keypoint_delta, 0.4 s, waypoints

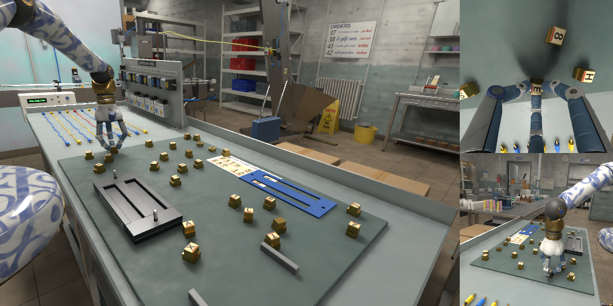R -410 307 844, 6 99 -9, -100 6 -6, 16, tips 0 -17 146, 14 10 146, -12 7 145. Base. Camera 346, 2 35 94, 100 -4 0

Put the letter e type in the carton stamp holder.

R504460493483501497514499502t500507498i495494497m503498498
